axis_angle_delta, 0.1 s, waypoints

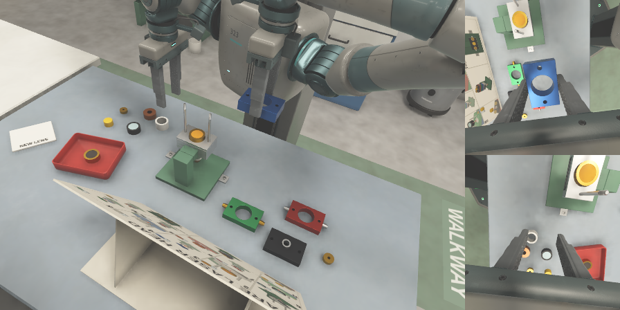R 397 -40 1007, 0 0 -100, 96 28 0, 56. L 344 216 1109, -1 1 -100, -96 -29 0, 55. Camera 791 497 1495, -54 -41 -73, -68 73 9

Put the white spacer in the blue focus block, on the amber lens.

right position: -1.1 -5.8 -7.3; rotation: 0.44 0.43 0.79 0.2
left position: 5.9 -9.4 -0.8; rotation: -0.50 -0.73 0.47 0.5; gripper: 4.5
